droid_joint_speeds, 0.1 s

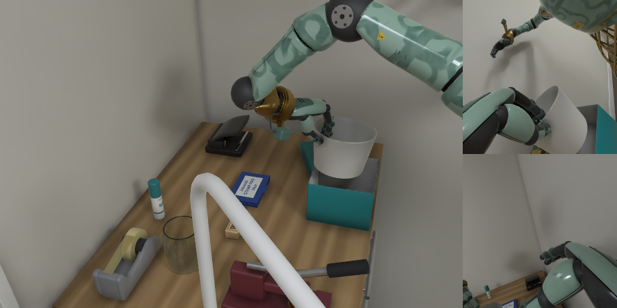R joints 145 75 53 120 -46 -27 40, 389 -110 1246, -3 89 -46, 99 10 13, 81, tips 13 -10 103, 18 89 104, 3 90 105. L joints 120 22 -25 76 -123 89 31, 382 232 1027, 1 -35 -94, -4 93 -35, 0, tips 13 -35 103, 18 -46 105, 3 -47 104. Torso joints 776. Camera -242 699 1484, 77 -34 -53, -43 -90 -5

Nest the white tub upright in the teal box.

[0.01, 0.01, 0.00, 0.01, -0.01, 0.00, 0.01, 0.00, 0.000, 0.000, 0.000, 0.000, 0.000, 0.000, 0.000, 0.000, 0.000, 0.02, -0.03, 0.01, 0.03, 0.01, -0.02, 0.01, 0.99, 0.000, 0.000, 0.000, 0.000, 0.000, 0.000, 0.000, 0.000, 0.000, 0.000]
